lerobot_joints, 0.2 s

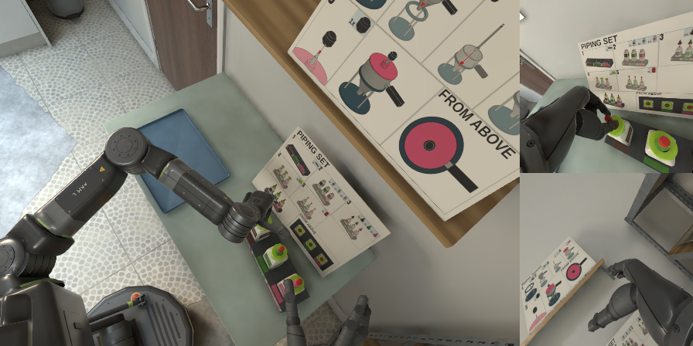R joints 69 -1 -2 121 11 -80 84, 530 -122 553, 63 77 11, 73 -63 26, 96, tips 15 -12 123, 21 106 124, 4 106 125, -13 107 122, -28 104 102. L joints 110 25 -98 90 64 -88 112, 605 112 203, 17 -18 -97, -73 -69 0, 2, tips 15 -35 124, 16 -59 126, 7 -44 63, -10 -41 57, -22 -41 51. Torso joints 238. Base. Camera 359 -83 1067, 30 34 -89, 88 -45 13
{"right_j1.pos": 69.0, "right_j2.pos": -1.3, "right_j3.pos": -2.3, "right_j4.pos": 121.0, "right_j5.pos": 11.3, "right_j6.pos": -80.0, "right_j7.pos": 84.3, "right_grip.pos": 100, "right_thumb_x.pos": 15.0, "right_thumb_y.pos": -12.0, "right_thumb_z.pos": 123.1, "right_index_x.pos": 21.1, "right_index_y.pos": 105.7, "right_index_z.pos": 124.2, "right_middle_x.pos": 3.9, "right_middle_y.pos": 106.3, "right_middle_z.pos": 125.3, "right_ring_x.pos": -12.5, "right_ring_y.pos": 106.7, "right_ring_z.pos": 121.6, "right_little_x.pos": -28.1, "right_little_y.pos": 104.4, "right_little_z.pos": 102.2, "left_j1.pos": 110.3, "left_j2.pos": 25.4, "left_j3.pos": -98.0, "left_j4.pos": 89.8, "left_j5.pos": 64.3, "left_j6.pos": -88.2, "left_j7.pos": 112.5, "left_grip.pos": 2, "left_thumb_x.pos": 15.1, "left_thumb_y.pos": -35.2, "left_thumb_z.pos": 124.3, "left_index_x.pos": 15.7, "left_index_y.pos": -59.5, "left_index_z.pos": 125.7, "left_middle_x.pos": 6.9, "left_middle_y.pos": -44.2, "left_middle_z.pos": 62.9, "left_ring_x.pos": -9.8, "left_ring_y.pos": -41.4, "left_ring_z.pos": 56.5, "left_little_x.pos": -21.8, "left_little_y.pos": -41.3, "left_little_z.pos": 51.1, "t1.pos": 238.5, "forward.pos": 0.0, "left.pos": 0.0, "turn_left.pos": 0.0}

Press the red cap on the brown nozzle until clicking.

{"right_j1.pos": 68.9, "right_j2.pos": -1.3, "right_j3.pos": -2.3, "right_j4.pos": 121.0, "right_j5.pos": 11.3, "right_j6.pos": -80.0, "right_j7.pos": 84.3, "right_grip.pos": 100, "right_thumb_x.pos": 14.9, "right_thumb_y.pos": -12.0, "right_thumb_z.pos": 123.1, "right_index_x.pos": 21.1, "right_index_y.pos": 105.6, "right_index_z.pos": 124.2, "right_middle_x.pos": 3.9, "right_middle_y.pos": 106.3, "right_middle_z.pos": 125.3, "right_ring_x.pos": -12.6, "right_ring_y.pos": 106.7, "right_ring_z.pos": 121.6, "right_little_x.pos": -28.1, "right_little_y.pos": 104.3, "right_little_z.pos": 102.2, "left_j1.pos": 109.8, "left_j2.pos": 25.6, "left_j3.pos": -98.2, "left_j4.pos": 90.2, "left_j5.pos": 63.8, "left_j6.pos": -88.0, "left_j7.pos": 112.9, "left_grip.pos": 0, "left_thumb_x.pos": 16.0, "left_thumb_y.pos": -44.4, "left_thumb_z.pos": 121.4, "left_index_x.pos": 17.0, "left_index_y.pos": -50.8, "left_index_z.pos": 123.2, "left_middle_x.pos": 6.9, "left_middle_y.pos": -44.6, "left_middle_z.pos": 62.7, "left_ring_x.pos": -9.8, "left_ring_y.pos": -41.8, "left_ring_z.pos": 56.1, "left_little_x.pos": -21.3, "left_little_y.pos": -40.8, "left_little_z.pos": 51.7, "t1.pos": 238.5, "forward.pos": 0.0, "left.pos": -0.1, "turn_left.pos": 0.0}
